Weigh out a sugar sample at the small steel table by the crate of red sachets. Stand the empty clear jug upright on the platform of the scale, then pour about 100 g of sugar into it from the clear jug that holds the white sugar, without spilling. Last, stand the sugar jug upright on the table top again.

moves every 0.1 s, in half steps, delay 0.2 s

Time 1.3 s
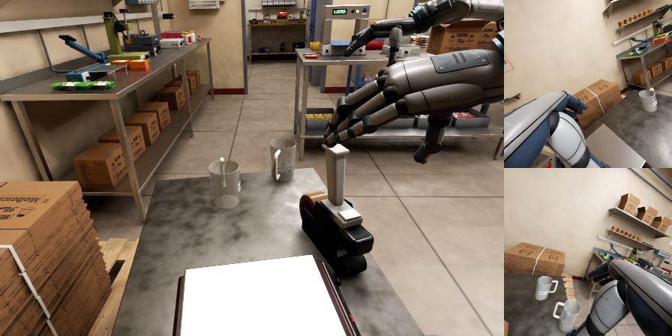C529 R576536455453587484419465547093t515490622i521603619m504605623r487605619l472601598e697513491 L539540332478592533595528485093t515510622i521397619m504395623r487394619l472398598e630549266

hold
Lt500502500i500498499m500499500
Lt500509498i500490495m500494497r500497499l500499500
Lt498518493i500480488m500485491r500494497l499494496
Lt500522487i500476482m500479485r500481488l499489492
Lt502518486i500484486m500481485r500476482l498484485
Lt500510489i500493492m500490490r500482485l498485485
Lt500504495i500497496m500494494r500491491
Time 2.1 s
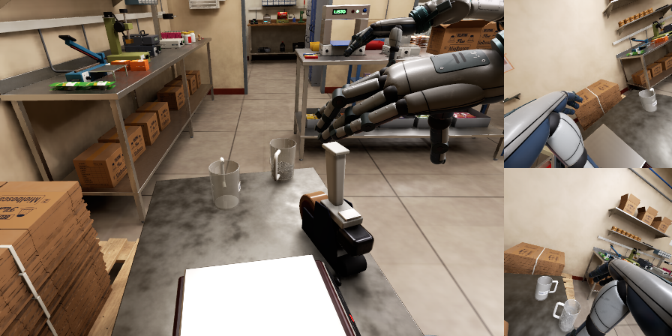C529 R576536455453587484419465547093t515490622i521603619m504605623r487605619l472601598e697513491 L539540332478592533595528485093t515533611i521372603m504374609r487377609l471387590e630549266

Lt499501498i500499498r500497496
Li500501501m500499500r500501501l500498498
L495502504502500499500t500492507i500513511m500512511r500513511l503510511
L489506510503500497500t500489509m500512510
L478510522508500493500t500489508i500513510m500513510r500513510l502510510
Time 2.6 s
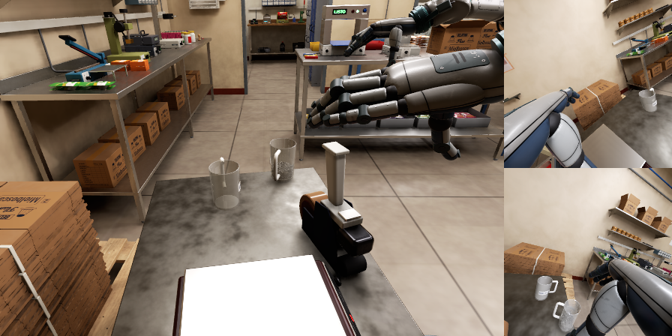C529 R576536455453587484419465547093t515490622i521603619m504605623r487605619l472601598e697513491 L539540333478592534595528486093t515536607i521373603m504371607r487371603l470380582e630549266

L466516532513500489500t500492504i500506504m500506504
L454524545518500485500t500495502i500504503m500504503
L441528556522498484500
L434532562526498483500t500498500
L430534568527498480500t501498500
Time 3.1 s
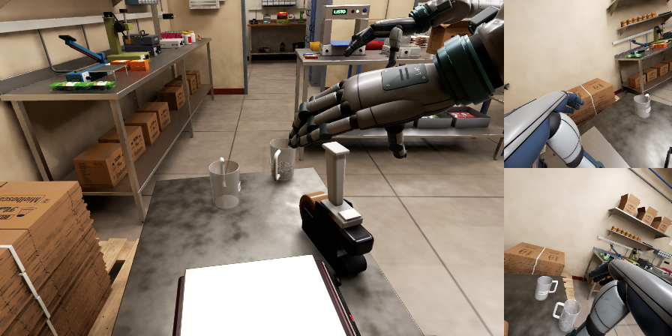C529 R576536455453587484419465547093t515490622i521603619m504605623r487605619l472601598e697513491 L529544343488588546598519489093t514522616i521386613m504384617r487384613l472390592e618547267

L430536570527498480500t501498501i500502501m500502501
L430536570527498480500t500492503i500505502m500504501
L433536571526498483500t500499500i500500499m500501500
L439536575523500486500i500498499m500499500
L448534578515502489500t500503499
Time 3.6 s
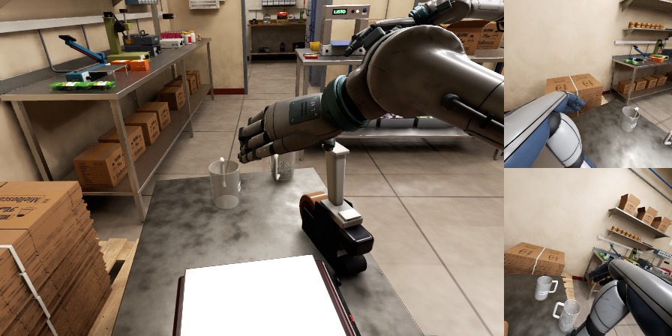C529 R576536455453587484419465547093t515490622i521603619m504605623r487605619l472601598e697513491 L511553362504574567600502492093t515516618i521390614m504387618r487384613l472390592e597543273

L454534583510502492500
L462534589504504499500
L468534593501506502500
L470534594497508503500
L472534594497508503500
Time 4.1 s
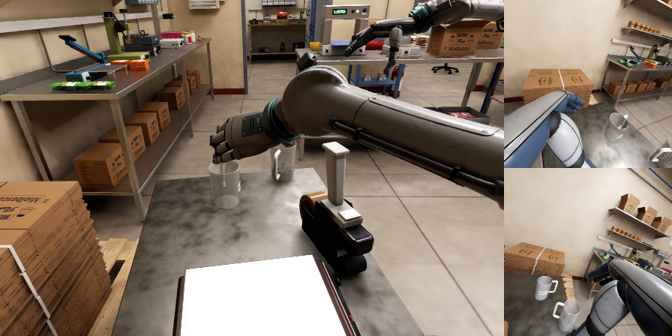C529 R576536455453587484419465547093t515490622i521603619m504605623r487605619l472601598e697513491 L499562385511569572599497487093t515519617i521386613m504385617r487384613l472390592e579537286

L473534596497506503500e444494573
L473536596497506503500
L473536596497508503500
L473534596497508503500
L473538591495508504500
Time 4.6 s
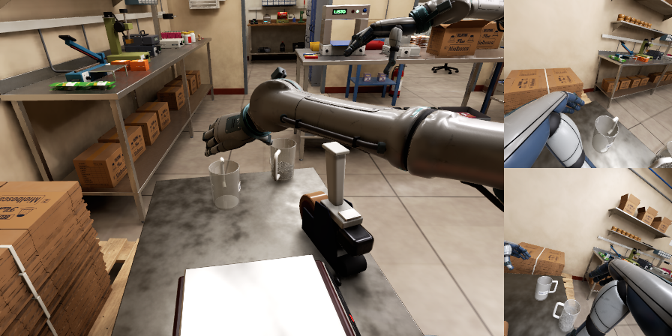C529 R576536455453587484419465547093t515490622i521603619m504605623r487605619l472601598e697513491 L491571410516571568598498480093t515519617i521386613m504385617r487384613l472390592e565534307

L475542584495508504500
L480548572497506503500
L483552563497506503500
L485554549497506503500
L489548535499504503500
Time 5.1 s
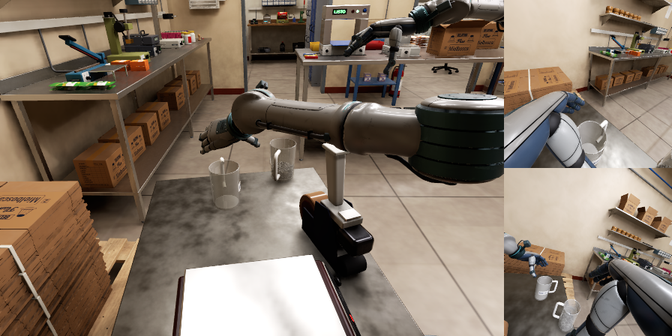C529 R576536455453587484419465547093t515490622i521603619m504605623r487605619l472601598e697513491 L485584432519574564596499473093t515519617i521386613m504385617r487384613l472390592e558539330

L493538523499502503500
L495524516
L496512508
L499506503
L500502500
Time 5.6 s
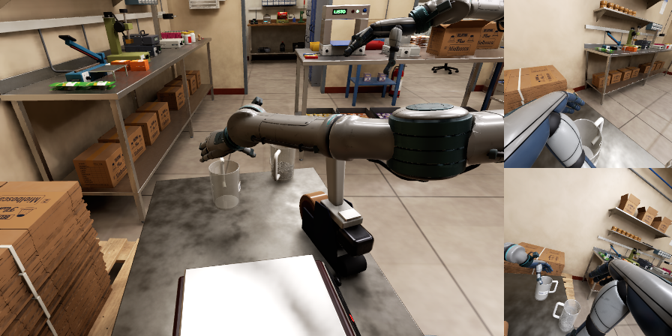C529 R576536455453587484419465547093t515490622i521603619m504605623r487605619l472601598e697513491 L483592438520575563595500470093t515519617i521386613m504385617r487384613l472390592e558544339

hold
hold
L497498497500502500500
L491494492
L487496487
L487500487
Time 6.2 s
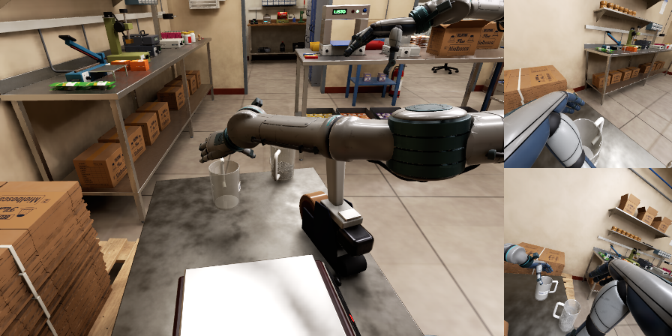C529 R576536455453587484419465547093t515490622i521603619m504605623r487605619l472601598e697513491 L483592437520575563595500470093t515519617i521386613m504385617r487384613l472390592e558545340

L490514489
L494528496
L497542499
L500550500
L503550501
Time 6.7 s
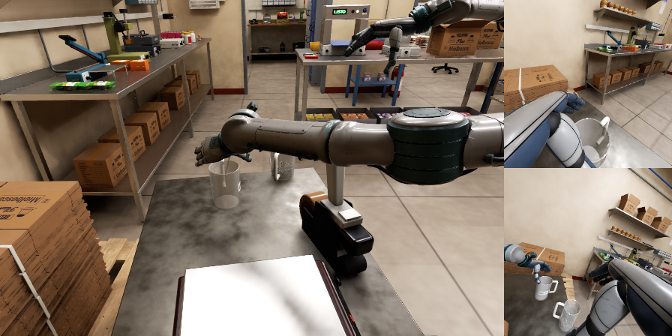C529 R576536455453587484419465547093t515490622i521603619m504605623r487605619l472601598e697513491 L480596435520575563595500470093t515519617i521386613m504385617r487384613l472390592e558548341

L501546502
L500538500
L501526502
L500514500
hold
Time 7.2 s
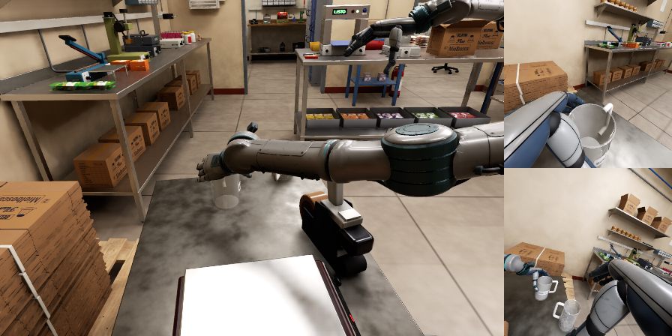C529 R576536455453587484419465547093t515490622i521603619m504605623r487605619l472601598e697513491 L480608435520575563595500470093t515519617i521386613m504385617r487384613l472390592e560554344

hold
Li500502501m500502501r500502501l500502502
Lt500495502i500505503m500506503r500505503l500505504
Lt500495503i500505503r500505503l500505504
Li500505503m500505503r500504503l500504503
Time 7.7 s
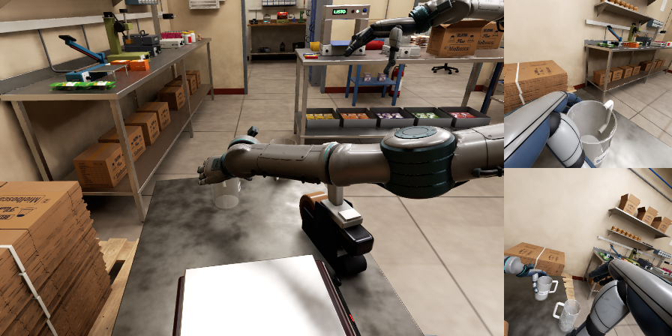C529 R576536455453587484419465547093t515490622i521603619m504605623r487605619l472601598e697513491 L480609435520575563595500470093t515519617i521388614m504388619r487386615l472392594e560555344

Li500505503m500504503r500504503l500505504
Lt500498501i500505503m500504502r500505503l500506504
Lt500498501i500505503m500505502r500508502
Lt500496502i500505502m500505501r500508501l500503502
Lt500496501i500505501m500505500r500505500l500503502
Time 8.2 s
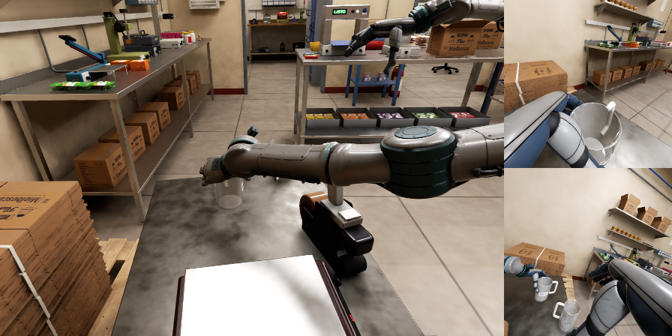C529 R576536455453587484419465547093t515490622i521603619m504605623r487605619l472601598e697513491 L480609435520575563595500470093t515513620i521396619m504395623r488394619l472400599e560555344

Lt500496501i500504502m500504500r500504500l500504502
Lt500496500i500501500m500504499r500504500
Li500499500m500504500r500504500l500503502
Lt500495500i500501500m500505500r500504500l500503501
Lt500494500i500504501m500506500r500504500l500503501
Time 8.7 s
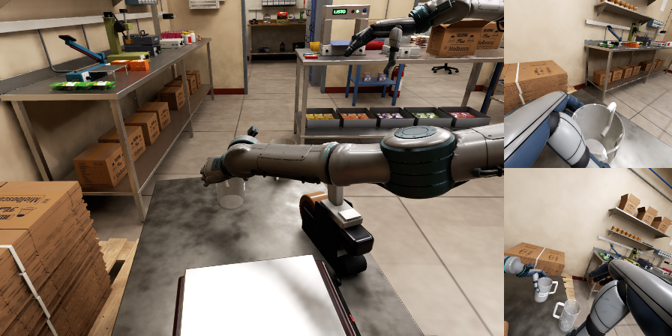C529 R576536455453587484419465547093t515490622i521603619m504605623r487605619l472601598e697513491 L480609435520575563595500470091t515507622i521400620m504402623r488403620l472405602e560555344

Lt500494500i500503501m500505500r500504500
Lt500499500i500494498m500505500r500504500l500499500
Lt500501500m500505500r500504500l500493497
Lt500498500i500501500m499500500r500501500l500496498
Lt501479501i500511503m500504500l500503501
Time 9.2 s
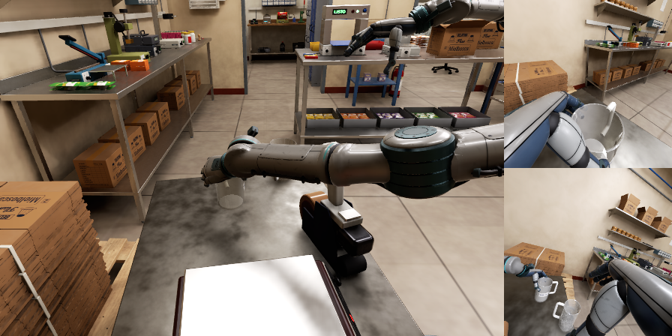C529 R576536455453587484419465547093t515490622i521603619m504605623r487605619l472601598e697513491 L480609435520575563595500470085t515503622i521397619m504409623r488409620l472405602e560555344

Lt502461497i499520504m500509500
Lt502453492i499523503m501515499
Lt502455492
Lm501515499
hold
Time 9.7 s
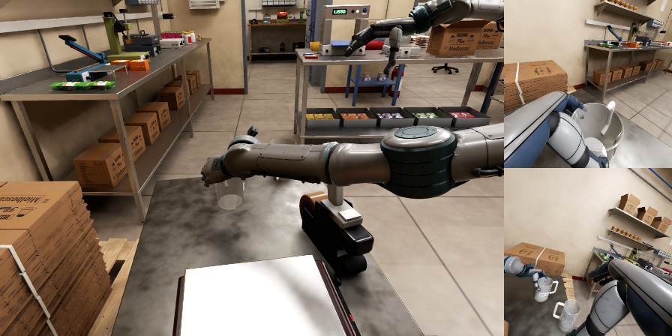C529 R576536455453587484419465547093t515490622i521603619m504605623r487605619l472601598e697513491 L480609435520575563595500470078t515499623i521403621m504408623r488409620l472408603e560555344

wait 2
L499494498
L498486494
L496472487
L497460478
L497450465501498502500
L496442451501496502500
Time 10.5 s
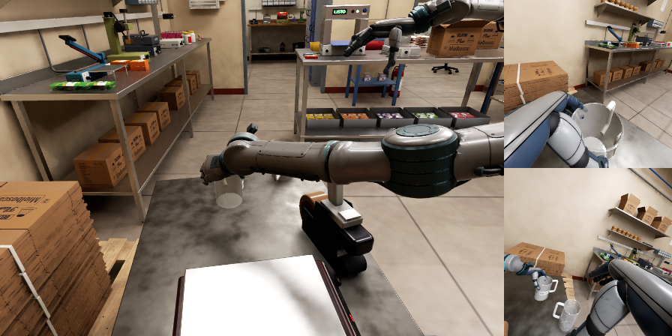C529 R576536455453587484419465547093t515490622i521603619m504605623r487605619l472601598e697513491 L480605433520575563595500470078t514499623i521403621m504408623r488409620l472408603e559551340

L497444435500492500500
L497446423502490499500
L500454411502490499500
L503458402499488498500
L508464398499486498500
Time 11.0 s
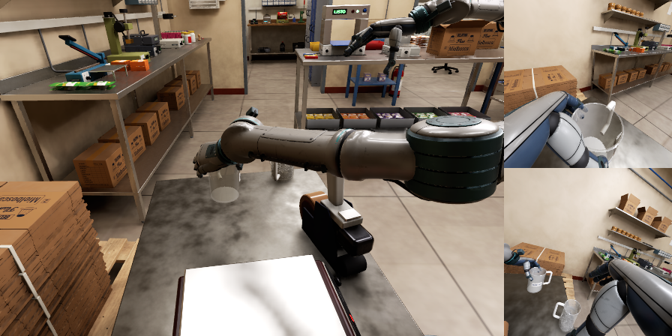C529 R576536455453587484419465547093t515490622i521603619m504605623r487605619l472601598e697513491 L479590417515575564597501476078t514499623i521403621m504408623r488409620l472408603e560542320

L512470397500486500500
L516476396500488500500
L518480395499488498500
L521484394499488498500
L525486397500488500500
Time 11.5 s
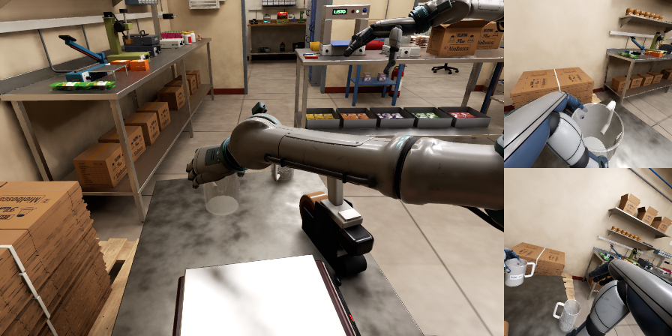C529 R576536455453587484419465547093t515490622i521603619m504605623r487605619l472601598e697513491 L482582389506575566599501489078t514499623i521403621m504408623r488409620l472408603e570538296

L524486395500488500500
L524484395499488498500t504456492i500520503m500516499
L523486398499488498500
L522490402500490500500
L520498413500492500500
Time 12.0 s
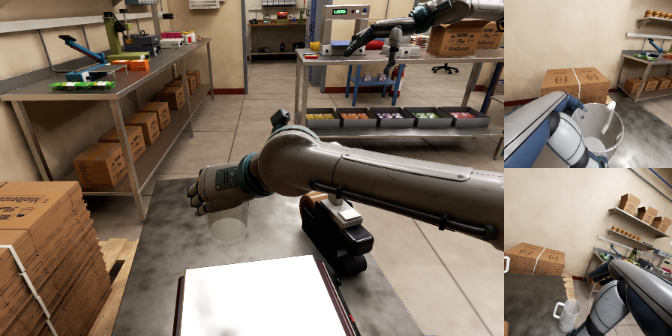C529 R576536455453587484419465547093t515490622i521603619m504605623r487605619l472601598e697513491 L488578361499575566600501501079t514499623i521402621m504408623r488409620l472408603e587540279

L516510427499492498500t505454492i499519503m500514499
L511522450499494498500
L508530468500496500500
L503534482500498500500
L500534494
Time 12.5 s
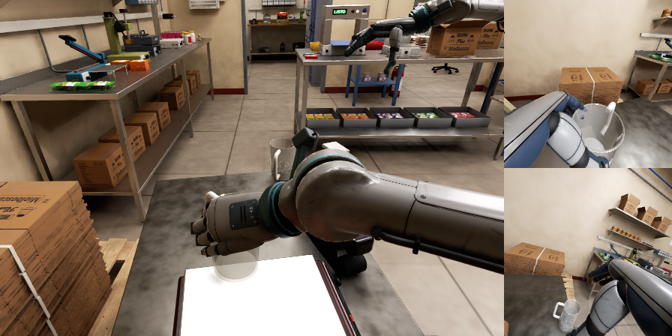C529 R576536455453587484419465547093t515490622i521603619m504605623r487605619l472601598e697513491 L493580342494575566600500509079t515500623i521403621m504409623r488409620l472408603e598541273

L500526500
L500516500
L500506500
hold
hold
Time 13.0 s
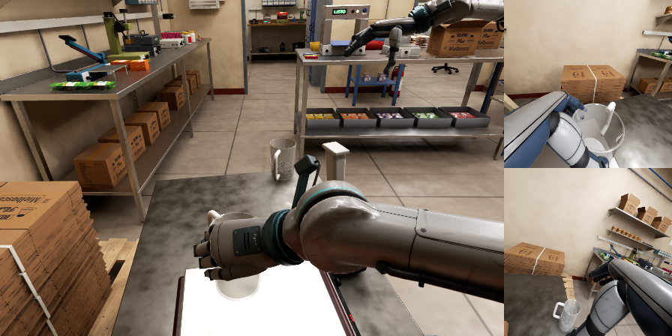C529 R576536455453587484419465547093t515490622i521603619m504605623r487605619l472601598e697513491 L493587340494575566600500509079t515500623i521403621m504409623r488409620l472408603e598542273

hold
L500502500
L500506500
L500510500
L500510500
L500510500
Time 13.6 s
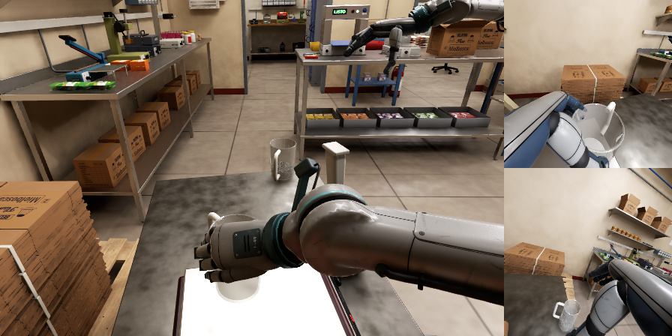C529 R576536455453587484419465547093t515490622i521603619m504605623r487605619l472601598e697513491 L493588340494575566600500509079t515500623i521403621m504409623r488409620l472408603e597542273

L500498500
hold
hold
L500500500t502454491m501513499
hold
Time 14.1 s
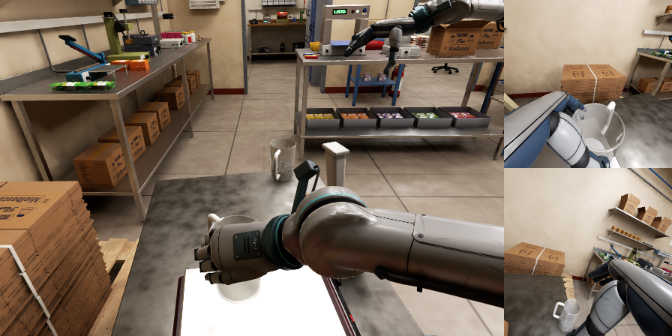C529 R576536455453587484419465547093t515490622i521603619m504605623r487605619l472601598e697513491 L493589340494575566600500509079t516500623i521403621m504410623r488409620l472408603e597542273

hold
Lt501469497i500512502m500509499
L500500500t501493501i500503501m500502500
Lt500502500i500499500m500499500r500498500l500498499
Lt501503500i500497499m500496500r500496500l500496498
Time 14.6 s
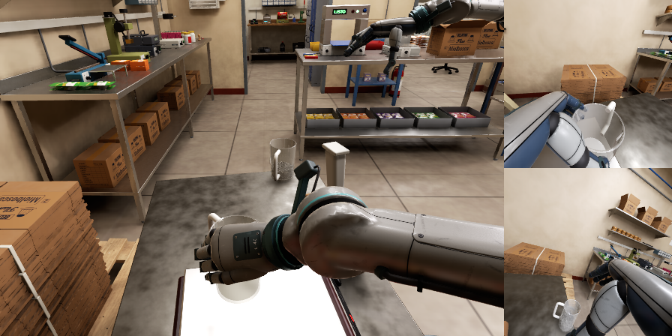C529 R576536455453587484419465547093t515490622i521603619m504605623r487605619l472601598e697513491 L493589340494575566600500509080t515501623i521402621m504409623r488409620l472408603e597542273

Lt500506499i500494498m500492500r500492500l500492496
Lt500517494i500482490m500480496r500484497l498478485
Lt498517494i500485491m500481495r500481494l498480486
Lt498510495i500489492m500486495l499488491
Lt500502498i500499499
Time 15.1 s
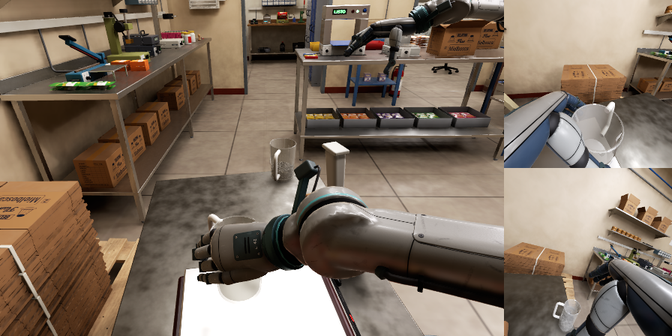C529 R576536455453587484419465547093t515490622i521603619m504605623r487605619l472601598e697513491 L493589340494575566600500509093t515518619i521387614m504391620r488393617l470388591e598542273

Li500503502l501502502
Lr500499500l501504504
Ll501504504
hold
hold
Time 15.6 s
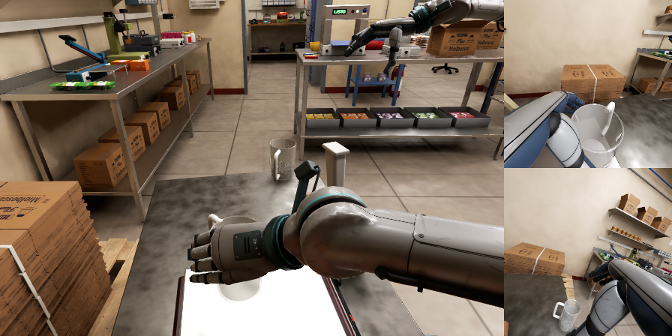C529 R576536455453587484419465547093t515490622i521603619m504605623r487605619l472601598e697513491 L493589340494575566600500509093t515520617i521387613m504386618r488385614l471389591e598542273

hold
L500496500
L500490500
L500476500
L501462502
L498450507
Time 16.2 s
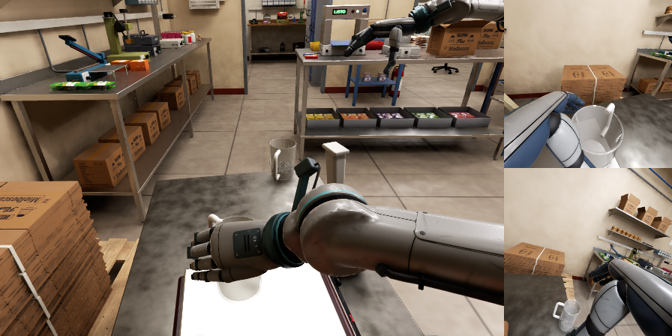C529 R576536455453587484419465547093t515490622i521603619m504605623r487605619l472601598e697513491 L493586340494575566600500509093t515520617i521388613m504386618r488385614l472390592e598542273

L495444516503502501500
L492444532505502503500
L487452551506504504500
L482466571507506508500
L476480586509506509500
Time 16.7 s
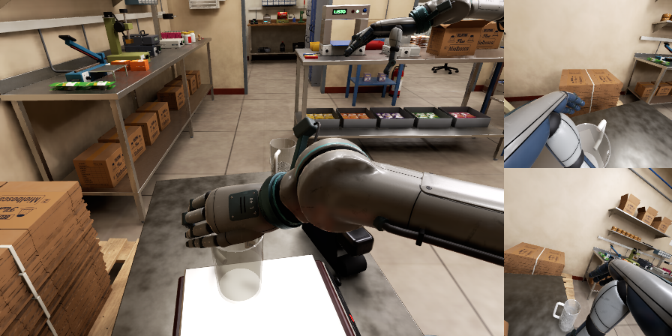C529 R576536455453587484419465547093t515490622i521603619m504605623r487605619l472601598e697513491 L491572347493573568600502508093t515520617i521388613m504386618r488385614l472390592e595541274

L473490597511506509500
L473492604512506511500
L473494604512506511500
L473494604512506511500
L474496606512508511500
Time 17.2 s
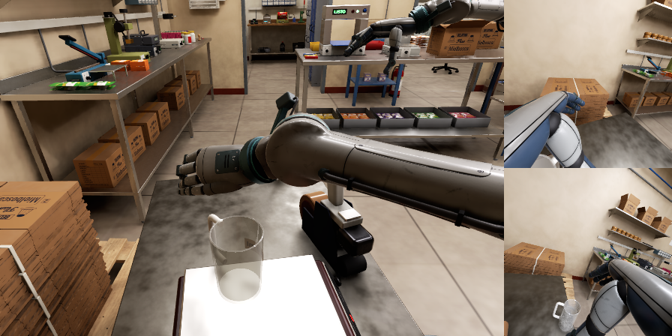C529 R576536455453587484419465547093t515490622i521603619m504605623r487605619l472601598e697513491 L484568373492566575599510502093t515520617i521388613m504386618r488385614l472390592e581538284

L473496604513508513500
L473496604513506513500
L473496604512506511500e453506573
L472496604512506511500e455510580
L472496598512506511500e461510580
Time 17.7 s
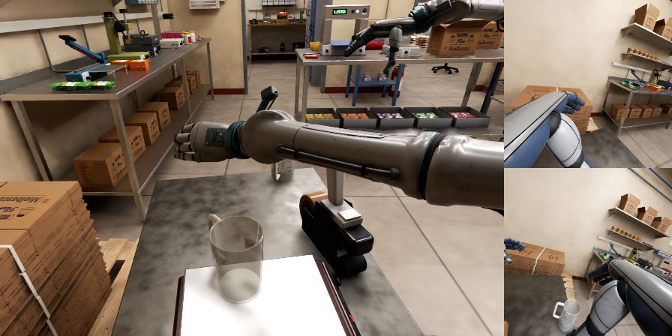C529 R576536455453587484419465547093t515490622i521603619m504605623r487605619l472601598e697513491 L477566402491556583598520496093t515520617i521388613m504386618r488385614l472390592e567537302

L477494588509506509500
Re500500500 L482498578506504506500e476494573
Re500502500 L489498573504506507500e482468578
L501496580503510508500e487456582
L518500580497512505500e493464574
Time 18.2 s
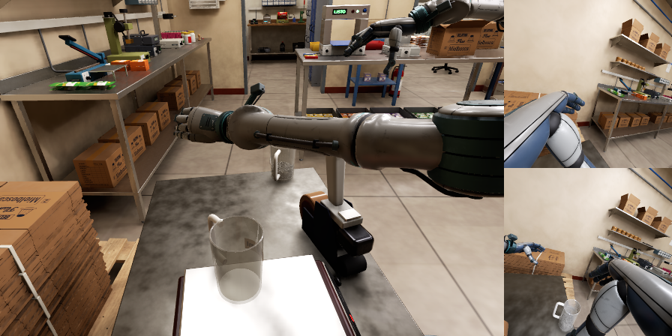C529 R576536455453587484419465547093t515490622i521603619m504605623r487605619l472601598e697513491 L473566426493549587596528492093t515520617i521388613m504386618r488385614l472390592e559535323

L540510575490514501500
L558514571483516499500
L573516566478518499500
L582518563478520497500
L587520564475520496500
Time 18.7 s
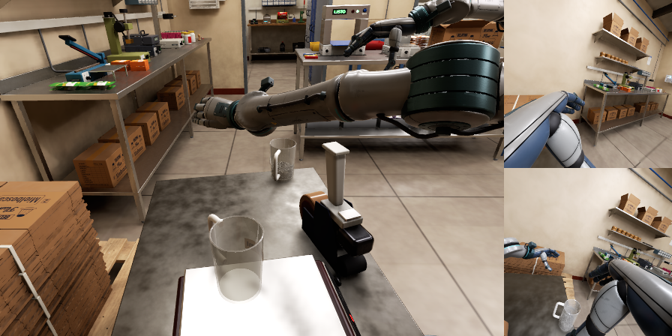C529 R576536455453587484419465547093t515490622i521603619m504605623r487605619l472601598e697513491 L485569446505558581593527475093t515520617i521388613m504386618r488385614l472390592e559524339

L586520562475520496500
L586522562476520497500
L584524561476520497500
L580530558475520496500
L570536552476518497500
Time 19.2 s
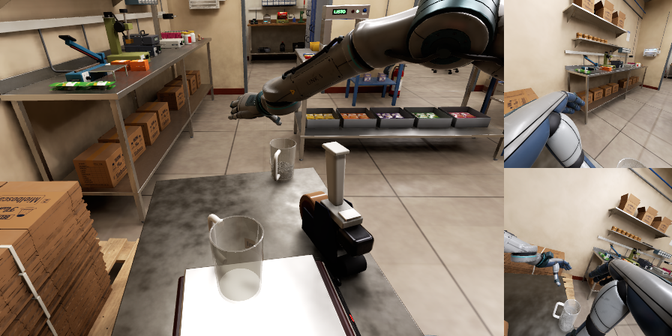C529 R576536455453587484419465547093t515490622i521603619m504605623r487605619l472601598e697513491 L509576463521574564587516453093t515520617i521388613m504386618r488385614l472390592e568508360

L563542551478518497500
L551546540480516496500
L539546529484514497500
L525538519489510497500
L515528514493506498500
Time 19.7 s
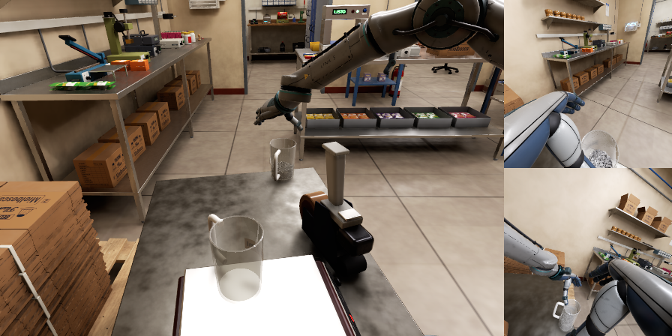C529 R576536455453587484419465547093t515490622i521603619m504605623r487605619l472601598e697513491 L524587473532583545579503438093t515520617i521388613m504386618r488385614l472390592e579509380

L509516508496504499500
hold
hold
hold
hold
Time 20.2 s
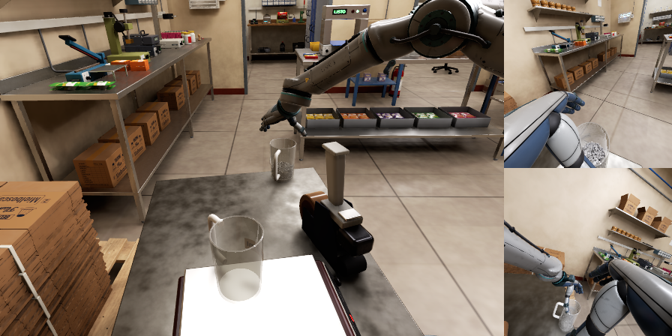C529 R576536455453587484419465547093t515490622i521603619m504605623r487605619l472601598e697513491 L527591475534585540576500435093t515520617i521388613m504386618r488385614l472390592e580512383

L498508501
L498516501
L498528501
L498536501
L496546501
L496548501
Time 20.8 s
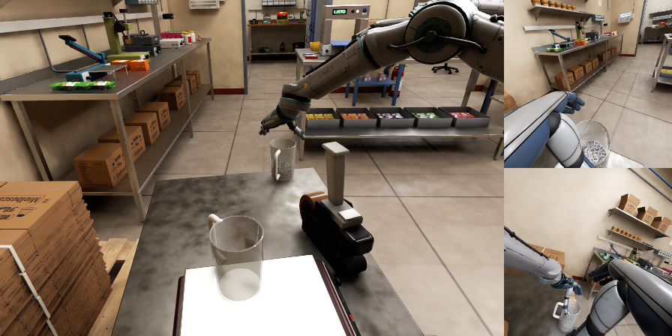C529 R576536455453587484419465547093t515490622i521603619m504605623r487605619l472601598e697513491 L526597475534585540576500435093t515520617i521388613m504386618r488385614l472390592e578516384

L496548501
L496542501
L498530501
L498518501
L498510501
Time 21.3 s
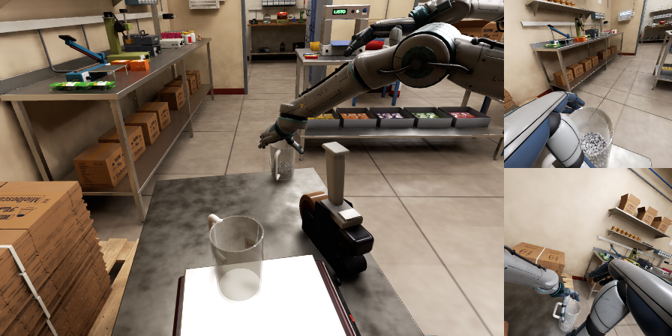C529 R576536455453587484419465547093t515490622i521603619m504605623r487605619l472601598e697513491 L525608475534585540576500435093t515520617i521388613m504386618r488385614l472390592e576525384

L500504500
hold
hold
Lt500496502i500503502m500505503r500505503l500505503
hold
Lt500496502i500504502m500505503r500505503l500505503
